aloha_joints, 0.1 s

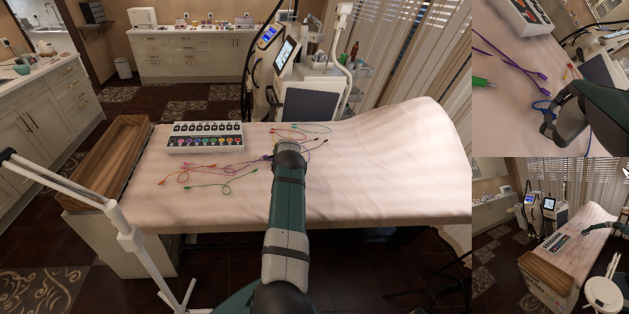R joints 43 73 52 17 -13, 620 -516 16, -8 -12 -99, 84 -54 0, 1, tips 18 34 106, 18 56 108, 6 45 62. Torso joints 620. Base. Head -31 41. Camera 12 129 809, 65 -39 -65, -52 -85 0
[0.753, 1.269, 0.912, 0.303, -0.235, 0.02, 0.018, 0.034, 0.106, 0.018, 0.056, 0.108, 0.006, 0.045, 0.062, 0.620, 0.000, 0.000, 0.000, -0.548, 0.713]

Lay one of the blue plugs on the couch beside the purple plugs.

[0.753, 1.296, 0.896, 0.291, -0.232, 0.01, 0.019, 0.036, 0.104, 0.020, 0.052, 0.106, 0.006, 0.045, 0.062, 0.620, 0.000, 0.000, 0.000, -0.547, 0.713]
